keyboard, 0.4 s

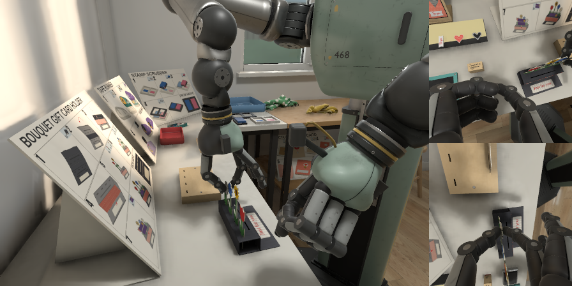R 21 273 469, 11 99 3, 97 -11 23, 0, tips 0 -7 145, 23 78 145, 0 10 147, -23 77 145. L 99 236 285, -58 81 6, 10 0 100, 0, tips 0 0 145, 23 -11 108, 0 -12 108, -23 -11 108. Base. Camera 355, 0 35 94, 100 1 0

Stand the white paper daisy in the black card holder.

R> r9 w1 z16 thumb 0 -13 0 index 0 13 -7 middle 0 10 0 ring 0 11 -6
